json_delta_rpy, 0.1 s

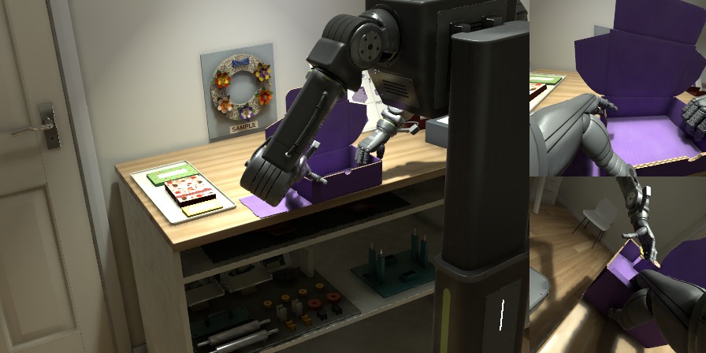R 404 -124 870, 1 10 -99, 10 99 10, 3, tips 12 33 103, 16 48 105, 3 49 104, -10 51 101, -23 51 92. L 418 77 910, 8 -76 -64, -100 -4 -8, 81, tips 12 28 91, 17 -88 104, 5 -102 97, -12 -101 97, -24 -94 81. Base. Camera -880 991 1597, 79 -47 -40, -53 -84 -7

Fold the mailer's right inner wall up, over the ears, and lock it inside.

{"right": {"position": {"x": 0.0, "y": 0.2, "z": -1.4}, "grip": 0.00, "thumb": {"thumb_x": 0.0, "thumb_y": 1.0, "thumb_z": -0.9}}, "left": {"position": {"x": 0.9, "y": 0.3, "z": -0.1}, "rotation": {"roll": -0.1, "pitch": -0.2, "yaw": -0.1}, "thumb": {"thumb_x": 0.2, "thumb_y": -1.7, "thumb_z": 1.6}, "index": {"index_x": -0.1, "index_y": 1.9, "index_z": 1.2}, "middle": {"middle_x": 0.3, "middle_y": 1.2, "middle_z": 0.9}, "ring": {"ring_x": 0.2, "ring_y": 1.2, "ring_z": 0.3}}}
